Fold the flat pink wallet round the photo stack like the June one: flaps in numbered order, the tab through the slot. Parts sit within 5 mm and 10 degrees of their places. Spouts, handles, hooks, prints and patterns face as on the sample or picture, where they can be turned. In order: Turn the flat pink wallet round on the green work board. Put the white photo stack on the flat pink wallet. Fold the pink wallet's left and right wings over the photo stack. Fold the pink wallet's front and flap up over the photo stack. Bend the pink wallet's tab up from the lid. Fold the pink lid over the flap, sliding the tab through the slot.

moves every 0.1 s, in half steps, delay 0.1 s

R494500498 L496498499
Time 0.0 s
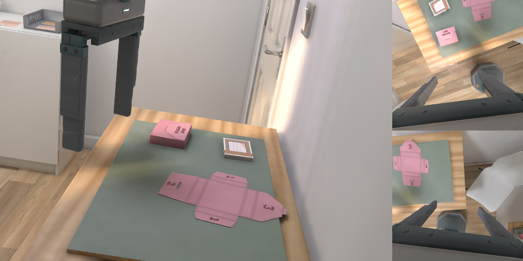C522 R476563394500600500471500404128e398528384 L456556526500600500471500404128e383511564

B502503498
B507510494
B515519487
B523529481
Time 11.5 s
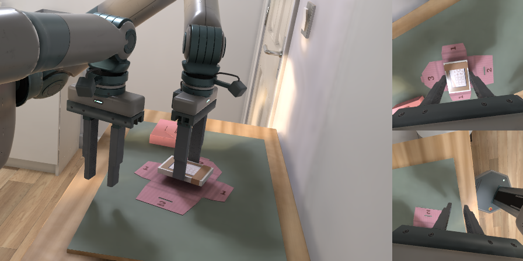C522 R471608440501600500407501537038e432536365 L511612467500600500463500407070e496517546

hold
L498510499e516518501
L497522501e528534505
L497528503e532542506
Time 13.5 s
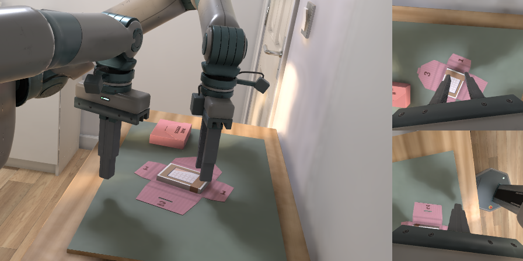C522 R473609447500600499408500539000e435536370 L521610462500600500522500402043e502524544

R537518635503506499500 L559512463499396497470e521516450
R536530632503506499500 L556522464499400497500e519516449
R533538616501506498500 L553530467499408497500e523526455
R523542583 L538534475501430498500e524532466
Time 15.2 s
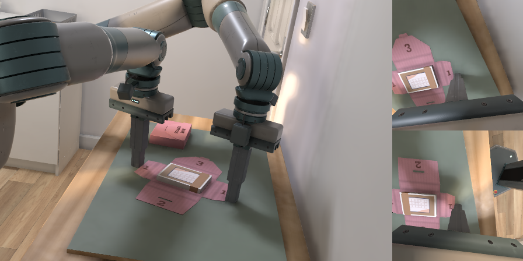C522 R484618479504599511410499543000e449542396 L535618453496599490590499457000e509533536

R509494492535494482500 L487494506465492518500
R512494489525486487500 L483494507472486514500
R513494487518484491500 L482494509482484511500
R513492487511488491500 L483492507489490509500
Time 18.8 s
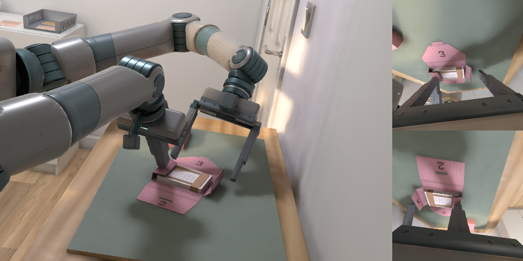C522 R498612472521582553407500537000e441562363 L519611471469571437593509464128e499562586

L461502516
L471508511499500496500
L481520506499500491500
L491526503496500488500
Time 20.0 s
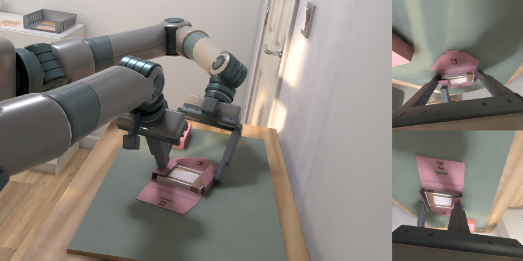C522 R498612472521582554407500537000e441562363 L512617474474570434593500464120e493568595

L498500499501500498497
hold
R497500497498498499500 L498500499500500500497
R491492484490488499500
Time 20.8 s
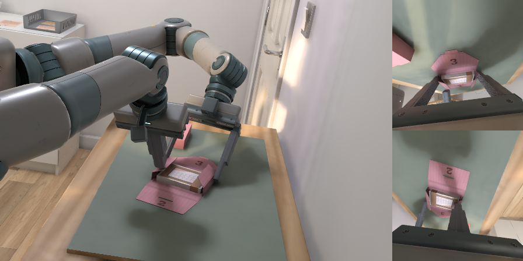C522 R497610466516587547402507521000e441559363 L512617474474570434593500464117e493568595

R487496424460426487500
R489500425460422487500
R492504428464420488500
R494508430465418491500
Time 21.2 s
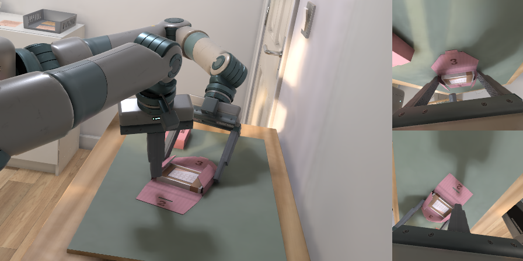C522 R495609453507595530405515474000e441557364 L512617474474570434593500464117e493568595

R495512433467416491500
R496514437470414494500e508496515
R498518442472416495500
R499520451476422496500
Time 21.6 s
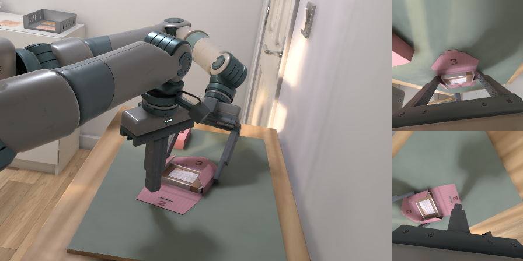C522 R495611442500599513431510429000e442556366 L512617474474570434593500464117e493568595

R501522460480432496500
R501526473486446497500
R502528482491460497500
R501520492494478498500
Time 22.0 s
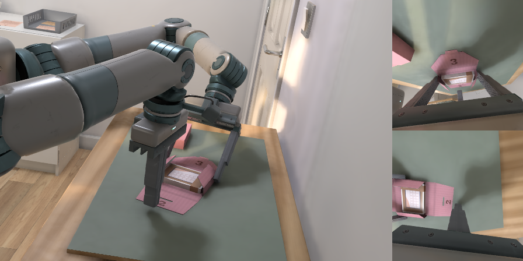C522 R495617435499600502466501406000e443558367 L512617474474570434593500464117e493568595

R499508496496490499500
R498500499
hold
hold
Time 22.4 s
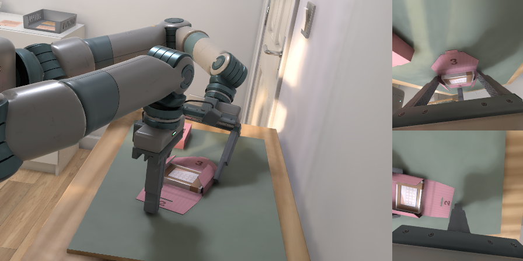C522 R496618435500600500471500404000e444559368 L512617474474570434593500464117e493568595

R500504506
R500508513
R503508518
R504502518499500496500
R503500516497500484500
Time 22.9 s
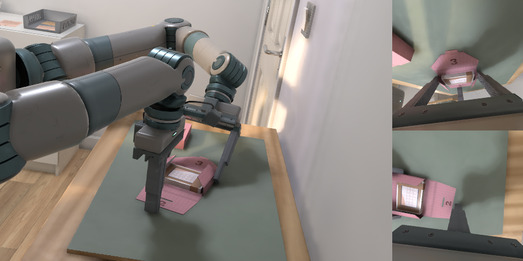C522 R496619436500600500470500405000e444559369 L512617474474570434593500464117e493568595

R503496511491500470500
R500496506489500458500
R500494506487500456500
R498496506491508463500
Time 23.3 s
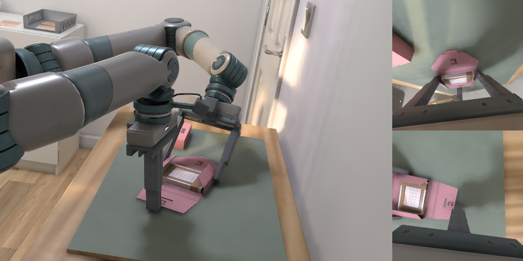C522 R497618437514599495470499405000e443556368 L512617474474570434593500463117e493568595

R497494508496516473500
R499484510509518484500
R502470513525514489500
R504462514535508495500
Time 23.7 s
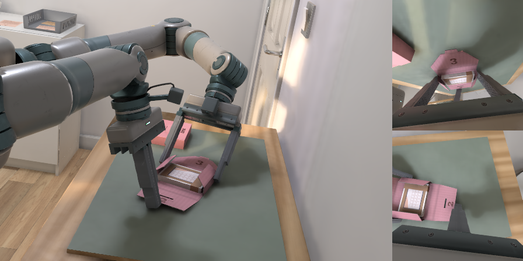C522 R497617438531594489463502407000e441552368 L512617474474571434593500463117e493568595

R505464516540502499500
R508472520542498501500
R510484522543494504500
R510500527541490509500
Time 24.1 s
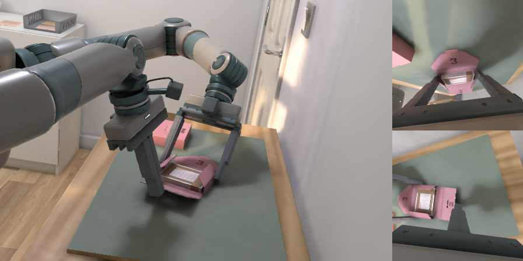C522 R498611441533594508461522411000e438556359 L513617474474571434593500464117e493568595

R511514531539488515500
R513518536536484518500
R513516536532482517500
R515504539527486509500
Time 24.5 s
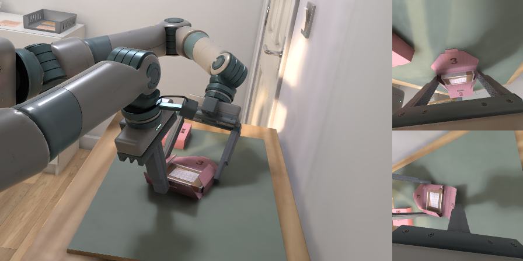C522 R500613446523592532464539415000e437568355 L513617474474571434593500464117e493568595

R513494538523492499518
R511490535521496494500
R510492533520498492534
R509500530520500492500
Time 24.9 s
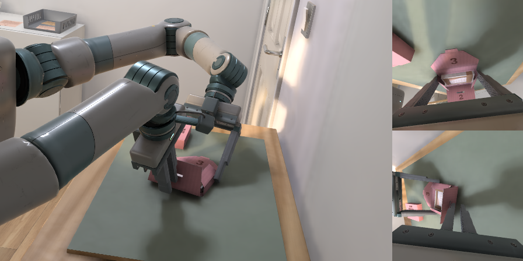C522 R503613452518586547468551420018e439576356 L513617474474571434593500464117e493568595

R509502530520500492500
R510506528518500491500
R508504528515500492500e499530497
R505506523512500496500
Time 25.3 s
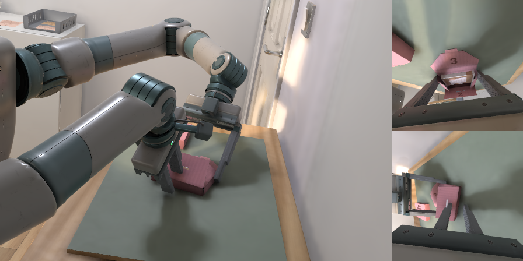C522 R505613457522579557471561426036e439583355 L513617474474571434593500464117e493568595

R502506513508500496484
hold
R497504501
hold
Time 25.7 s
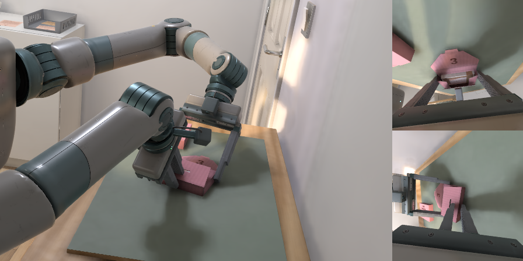C522 R506614460524575561473566430020e439586355 L513617474474570434593500464117e493568595

hold
R498502499499500502500
hold
hold
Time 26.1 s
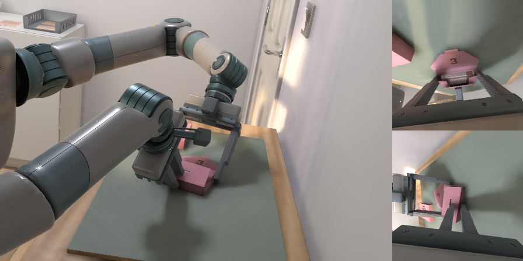C522 R506614460524575561473566430020e439586355 L512617474474570434593500464117e493568595

hold
L498498499
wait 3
R499504502497500501500 L498498499500500500511
R501504504496500501500 L499496502501500498500
L506486521507506492500
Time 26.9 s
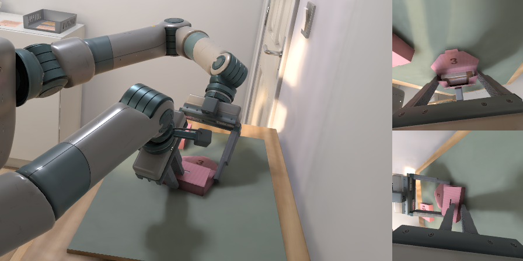C522 R506614460524575562473566430020e439586355 L513617474474570434593500464127e493568595

R499504502 L513474542513512485500
L520466559522524472500
L523468564530536461500
L522474562536550455500
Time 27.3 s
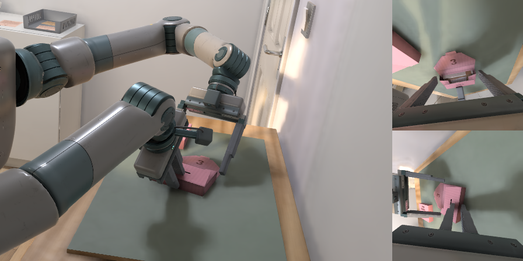C522 R506614461524576561473565429020e439586356 L515614480476576440590495458128e492566595

L520480555538556456460
L517486550539562458460e523440451
L515490545540564461460e523444449
L514494540539566465460
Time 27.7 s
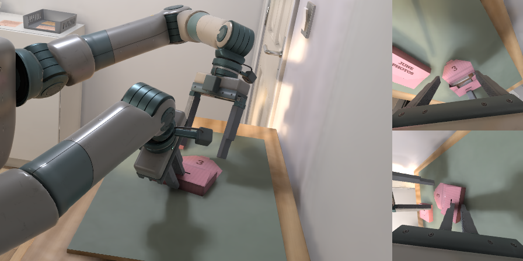C522 R506614461524576561473565429020e440586356 L519610490483592465570486430095e494557590

L513498536540568469460
L512500534540570475460
L511504531540570480460
L509508530541570484482e521464444
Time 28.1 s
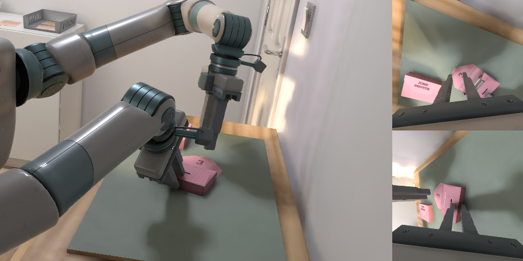C522 R506614461524576561473565429020e440586356 L521610497494600493533495406018e497548582

L508510528540570486500e521470444
L507514523539566490500e523476444
L506518519538562494500e521480448
L503528516532550498500
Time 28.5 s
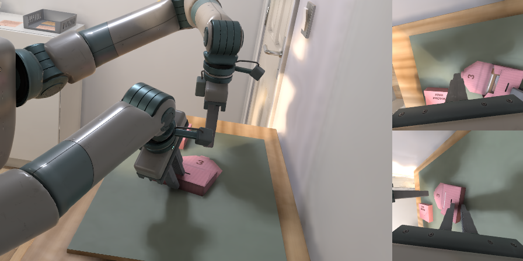C522 R506614461524576561473565429020e440586356 L523612502505598518492518402000e500542573

L501532511525540500500
L498526499515524501500
L493518489
L490506480
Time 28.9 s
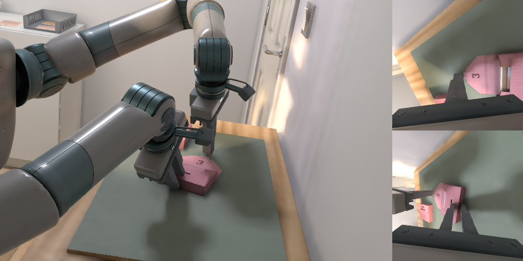C522 R506614461524576561473565429020e440586356 L524617504512594532467534412000e504540566

L489502477
L490498480
L491498482
L491496484
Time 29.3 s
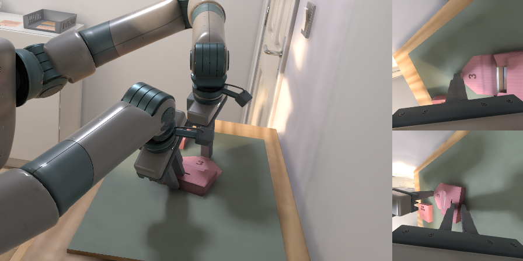C522 R506614461524576560472565429021e439585356 L523618501512594533466535413000e505538561

L492494487
L493492489
L495492490496500501500
L494494492
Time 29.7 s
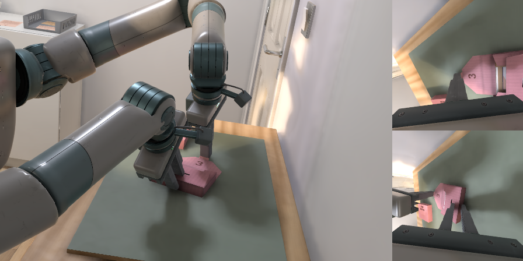C522 R506614460523577560472564429021e439585356 L523617500513593533466536413000e505537560

L496498492
L496502494
L496502492
L494502492
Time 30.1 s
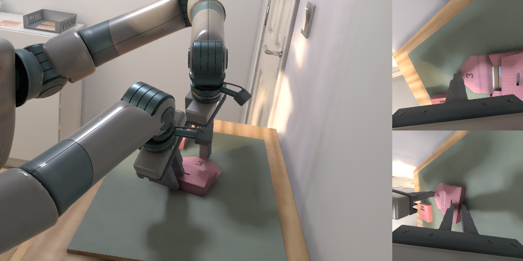C522 R506614461524576560472564429021e440585356 L522617499512594532466535413000e505537560

L494502492
hold
L496500499497500501500
L500498506488500504500
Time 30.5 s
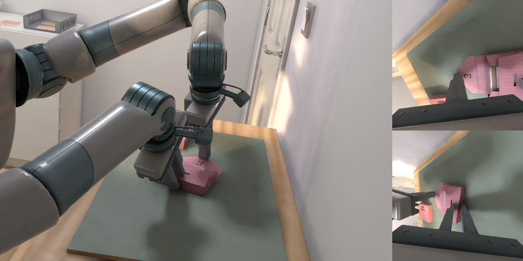C522 R506614461524576560472565429021e440585356 L522617498512594532466534413000e505537559

L504496514479500508500e489538564
L505498523469504511500e483558589
L504500525466508514500
L501504523463510515500
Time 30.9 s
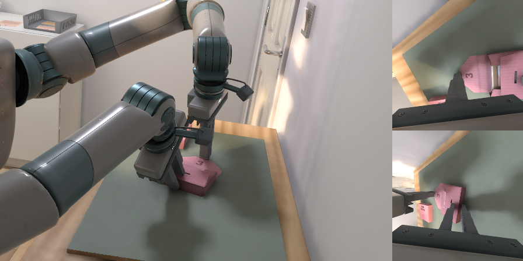C522 R506614461524576560472565429021e440585356 L523617500508598519463521409000e502545573

L500504519466510514500
L500502513475508511500
hold
hold
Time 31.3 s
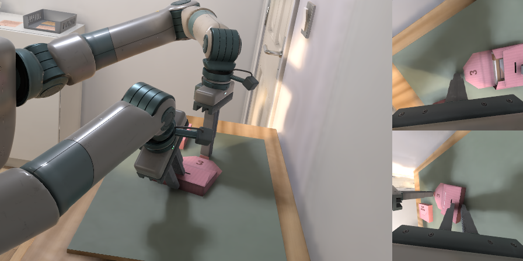C522 R506614461524576560472565429021e440585356 L523618503501600501458501409000e498553584

hold
hold
hold
L494502492
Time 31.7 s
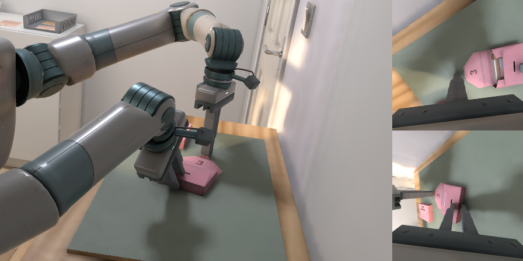C522 R506614461524576560473565429021e440586356 L523618503500600500457500410000e498554585

L491504484
L488504479
L490500480499500497500
L492496485492500485500
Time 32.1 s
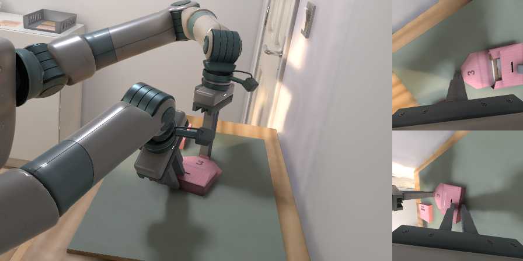C522 R506614461524576560473565429021e440586356 L522619501500600500457500410000e499552582

L495494490487500470500
L496492492481500462500
L496492494480498460500
L496494494482492466500e479534537
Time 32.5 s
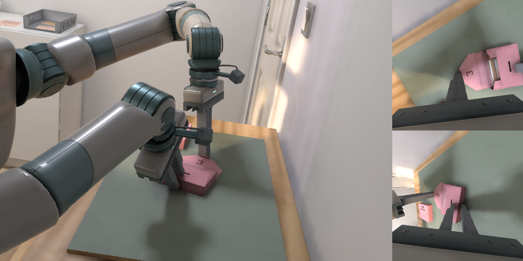C522 R506614461524576560472565429021e440586356 L522618500517598493457501410000e496554587

L494492494485484476500
L493482489479482493500
L492470487472486510500
L491462482468494521500
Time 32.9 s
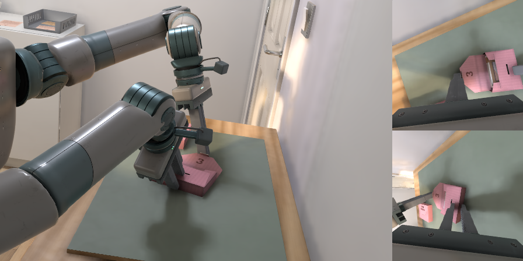C522 R506614461524576560472565429021e439585356 L521617499530594486466497406000e493559592

L490464480466500527500
L491474476467504531500
L490486473468506534500
L489502471473508535500
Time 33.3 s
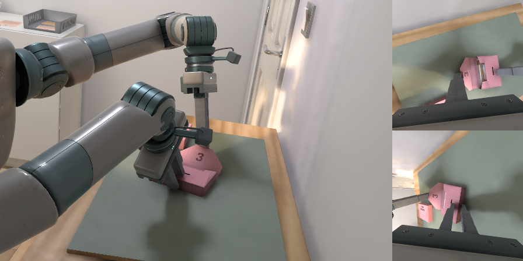C522 R506614461524576560472565429021e439585356 L520611496515593468468473409000e489564598

L485516468481512538500
L486520466491516535500
L485514463499518529500e537480458
L485496463505514516500e537468453
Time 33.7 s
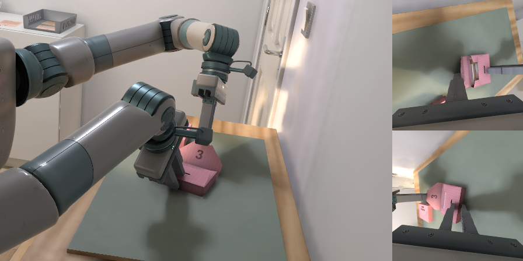C522 R506614461524576560472565429021e439585356 L518614491491590458469458415000e490566597

L485480468509508505514
L488472473512504496500
L489474477517500493526
L490484480522500490500
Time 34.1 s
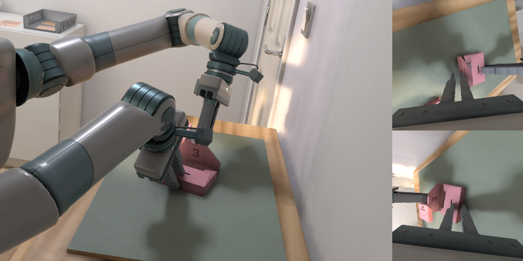C522 R506614461524576560472565429021e440585356 L516611486486592464466461414025e495560590

L490492480525500489500
L487498475525500489500
L487502470524500491500
L487506470521500492500
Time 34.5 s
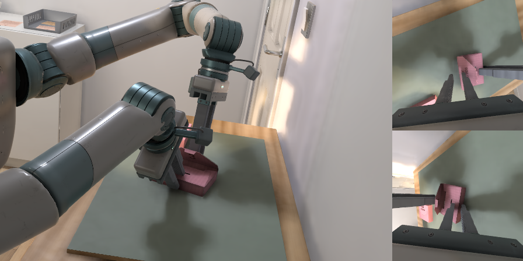C522 R506614461524576560472565429021e440585356 L515610482492597478465476409026e499550580

L488508473520500492500
hold
hold
hold
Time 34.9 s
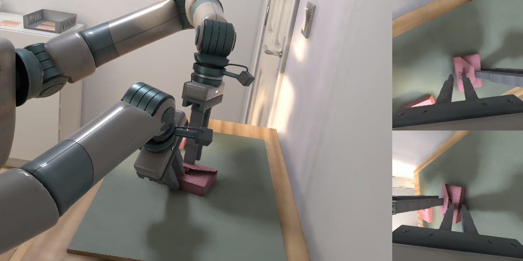C522 R506614461524576560472565429021e440585356 L513611478496599489464488407026e502541569

L496498499
hold
hold
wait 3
L499498502505500497500
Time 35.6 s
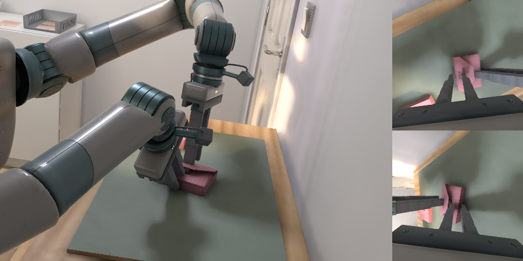C522 R506614461524576560472565429021e440585356 L513611478496599488464487408026e502541569

L499498504508500496500
L499500504509500497500
L499502504507500498500
L499504502507500498500
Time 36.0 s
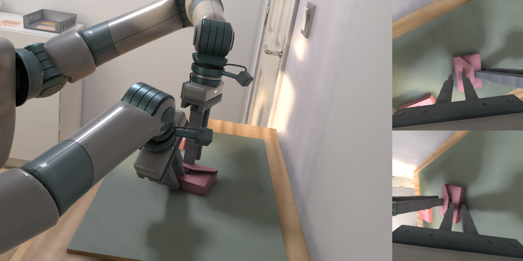C522 R506614461524576560472565429021e440585356 L513611478497600493464492407026e502539567

L497504501505500497500
L498506499505500497500
L498504499505500497500
hold
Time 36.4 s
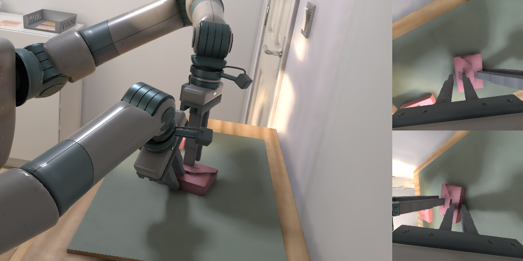C522 R506614461524576560472565429021e440585356 L514612478498600495464495407026e503538566

hold
hold
R493486489495500503500 L501486509
R487468477492500504500 L506470519e494504511
